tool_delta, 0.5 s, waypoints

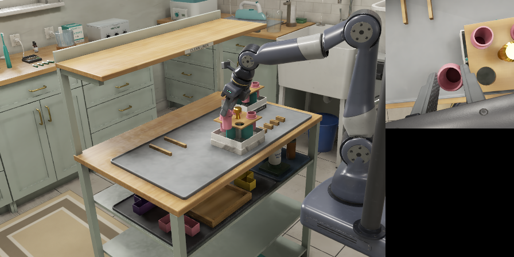R 89 576 1366, -34 91 24, 57 0 82, 32. Base. Camera 761, -2 42 91, 100 5 0

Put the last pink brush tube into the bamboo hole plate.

R488555481488500525494 B500500500
